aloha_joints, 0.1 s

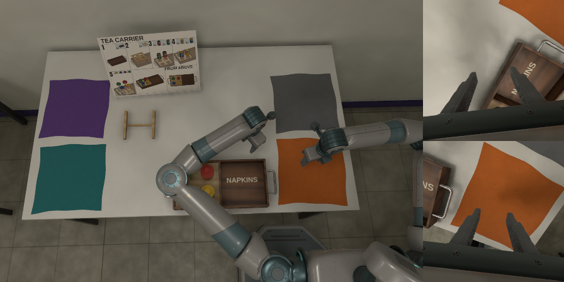R joints 97 14 -84 112 99 -94 83, 473 30 156, 0 0 -100, 28 -96 0, 56. L joints 97 52 -87 112 97 -96 6, 556 285 152, 0 0 -100, -81 -59 0, 71. Torso joints 636. Base. Camera 141 436 1417, 32 0 -95, -1 -100 0
[1.696, 0.910, -1.513, 1.949, 1.696, -1.684, 0.108, 0.56, 1.695, 0.238, -1.471, 1.957, 1.729, -1.641, 1.450, 0.43, 0.636, 0.000, 0.000, 0.000]

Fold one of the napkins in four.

[1.679, 0.868, -1.507, 2.011, 1.693, -1.669, 0.089, 0.58, 1.668, 0.308, -1.463, 2.020, 1.714, -1.651, 1.216, 0.47, 0.636, 0.000, 0.000, 0.000]
